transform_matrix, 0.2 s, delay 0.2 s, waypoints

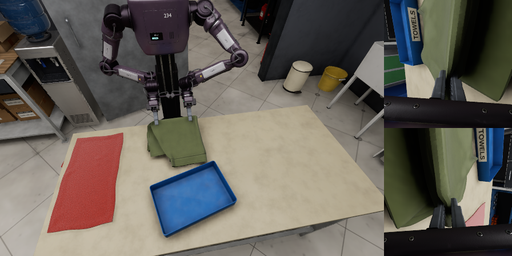R 415 -100 102, 75 -1 -66, 66 -1 75, 9. L 417 92 101, 75 -1 -66, -66 1 -75, 8. Base. Camera 1118 -19 867, -63 11 -77, 17 98 0
right matrix: 0.013 0.660 0.751 0.415 1.000 -0.010 -0.008 -0.100 0.002 0.751 -0.660 0.102; gripper: 0.009
left matrix: -0.012 -0.661 0.750 0.417 -1.000 0.008 -0.008 0.092 -0.001 -0.750 -0.661 0.101; gripper: 0.008
base: 0.000 0.000 0.000

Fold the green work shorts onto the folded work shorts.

right matrix: 0.012 0.635 0.773 0.401 1.000 -0.010 -0.008 -0.100 0.003 0.773 -0.635 0.089; gripper: 0.006
left matrix: -0.012 -0.635 0.772 0.404 -1.000 0.008 -0.009 0.092 -0.001 -0.772 -0.635 0.088; gripper: 0.005
